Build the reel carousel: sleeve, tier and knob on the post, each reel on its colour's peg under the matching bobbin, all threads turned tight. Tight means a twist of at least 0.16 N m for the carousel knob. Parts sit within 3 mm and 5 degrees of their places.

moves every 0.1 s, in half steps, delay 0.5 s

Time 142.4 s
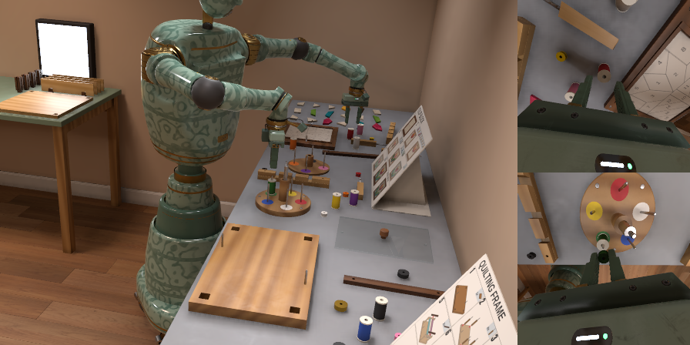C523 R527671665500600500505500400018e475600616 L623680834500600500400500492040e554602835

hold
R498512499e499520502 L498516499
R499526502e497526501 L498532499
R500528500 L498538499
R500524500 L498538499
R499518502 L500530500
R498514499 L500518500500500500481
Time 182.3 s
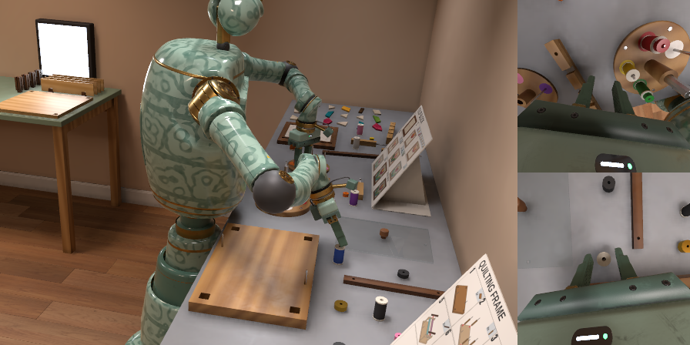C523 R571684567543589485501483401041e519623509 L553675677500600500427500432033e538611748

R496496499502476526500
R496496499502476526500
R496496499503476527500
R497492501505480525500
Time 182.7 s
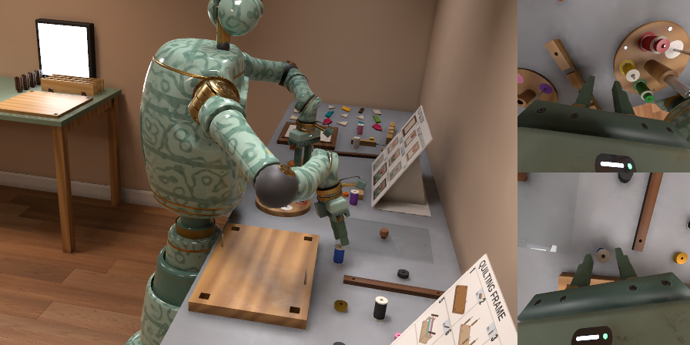C523 R571683567528596492523485404041e520620508 L553675677500600500427500432033e538611748

R500490500504486519500
R501492498502492511500
R501498498501496506500
hold
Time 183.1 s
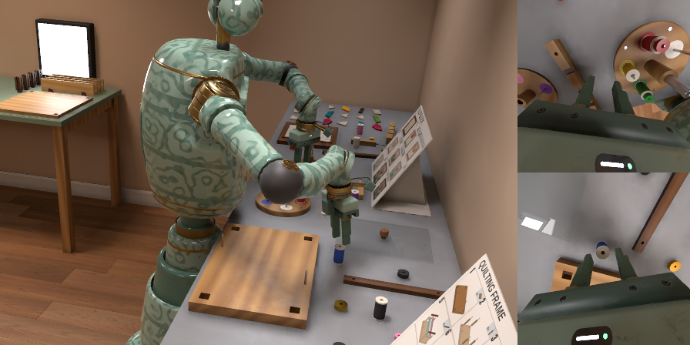C523 R570682567510599498543494410041e523618509 L553675677500600500427500432033e538611748

hold
hold
hold
R497516501
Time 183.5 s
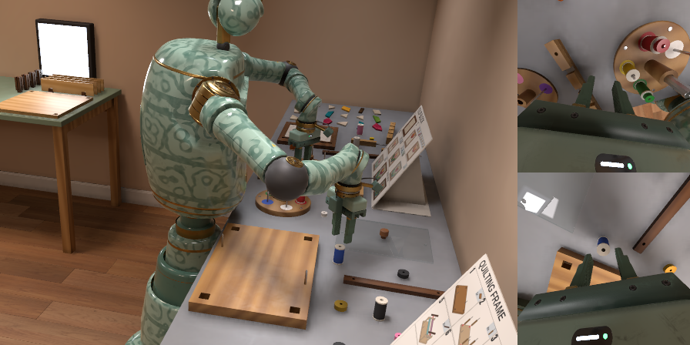C523 R570681567500600500550500413041e525617510 L553675677500600500427500432033e538611748

R497532501
R500538500
R500536500
R498530499
R497520501
R499510502
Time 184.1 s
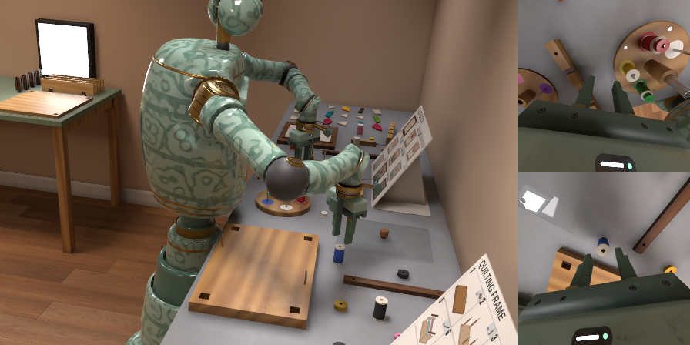C523 R570684567500600500550500413041e525619511 L553675677500600500427500432033e538611748

hold
hold
R498498499500500500481
hold
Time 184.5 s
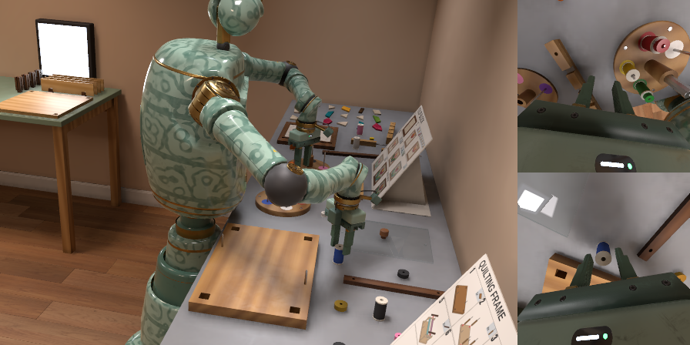C523 R570691567500600500550500413041e525622512 L553675677500600500427500432033e538611748

hold
hold
hold
hold
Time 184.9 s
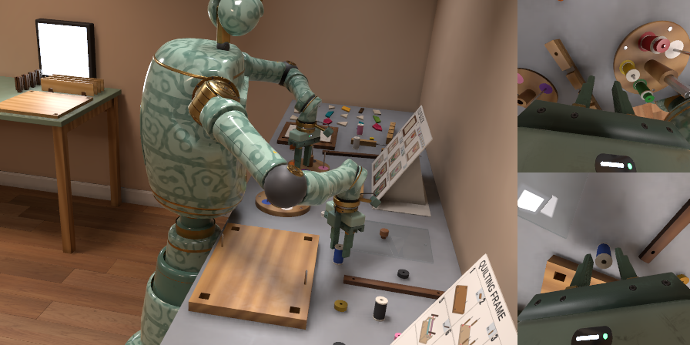C523 R570692567500600500550500413041e525622512 L553675677500600500427500432033e538611748

R500472500
R499444502
R497422508500492500500
R493410517500484500500
R483414539500482500500
R474428562500480500500
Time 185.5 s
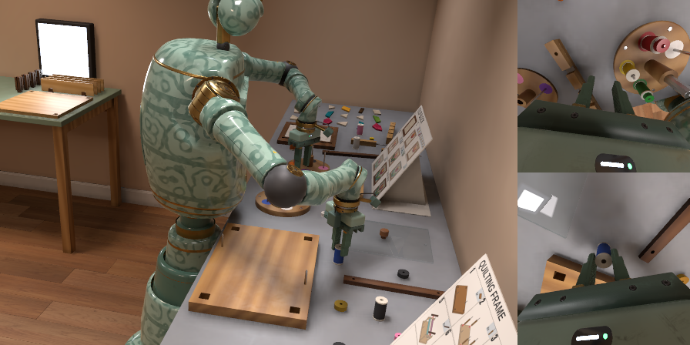C523 R570689567500600500550500413027e525621512 L553675677500600500427500432033e538611748

R469454573499480502500
R470478572499484502500
R478498553502490501500
R486510531502494501500
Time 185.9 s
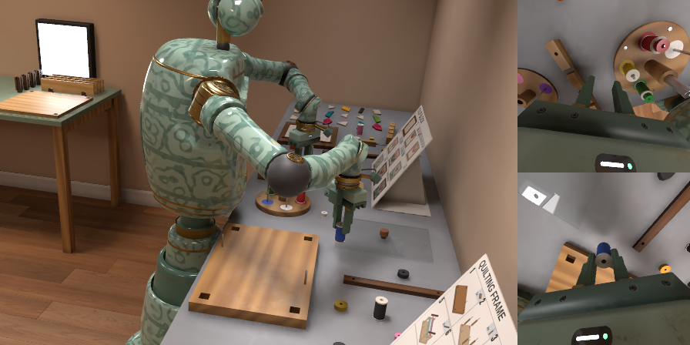C523 R568671571501600500558500418027e527613511 L553675677500600500427500432033e538611748

R492510512
hold
hold
hold
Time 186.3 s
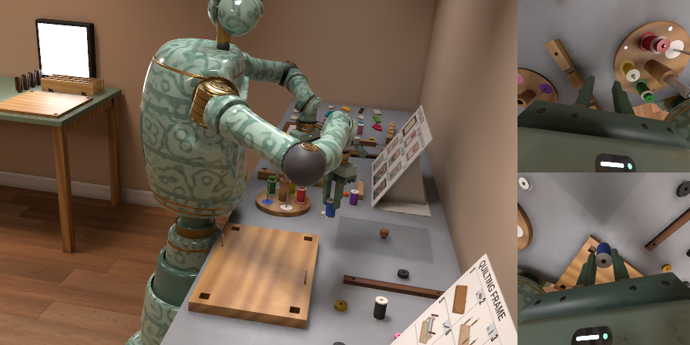C523 R562665586500600500567500426027e536611517 L553675678500600500427500432033e538611748

B500501498
B499506494
B497512487
B496518480
R498498503 B496524474
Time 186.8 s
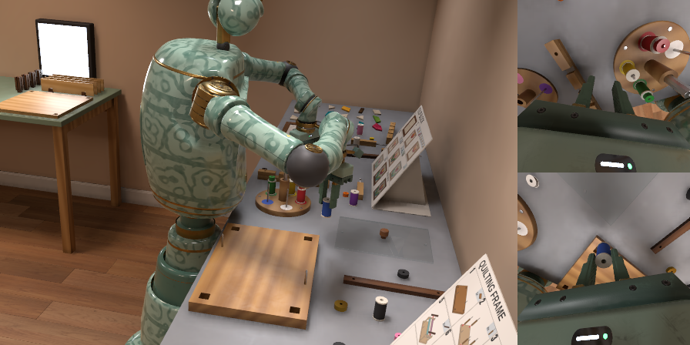C523 R562667587500600500568500427027e537612518 L553675677500600500427500432033e538611748

B495529468
B494534462
B493540457
B493544452
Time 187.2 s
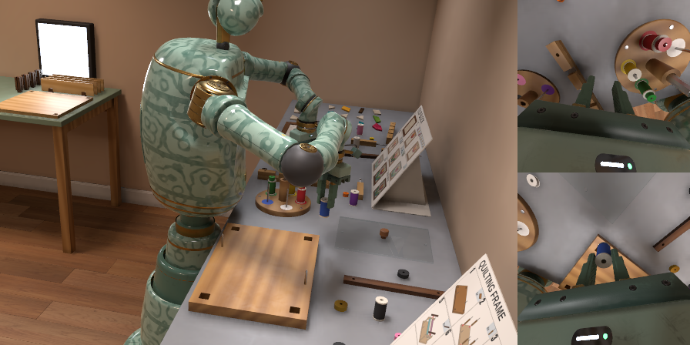C523 R559667588500600500565500424027e531612521 L553675679500600500424500435033e542611750

B492547449
B492550446
B492552443
B492553442
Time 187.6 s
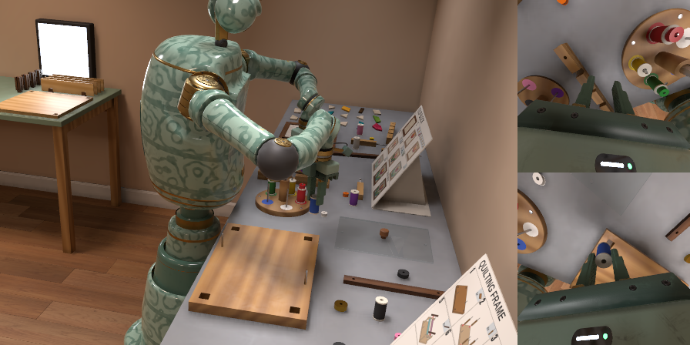C523 R551667593500600500556500417027e516612529 L556675684500600500417500444033e552611756

B491554441
B491554441
B492553442
B492552444
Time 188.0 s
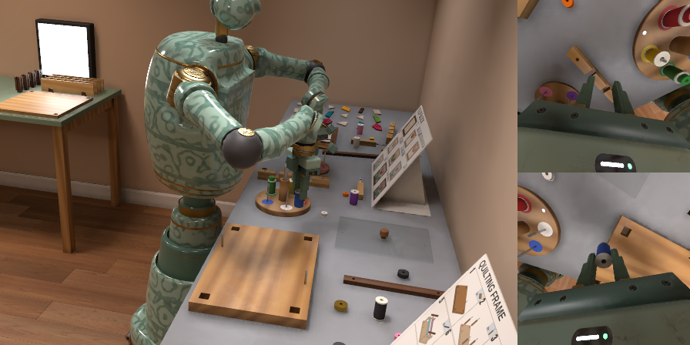C523 R541667602500600500541500409027e496612545 L560675690500600500409500458033e569611762

B492549447
B493546450
B493542454
B493538459
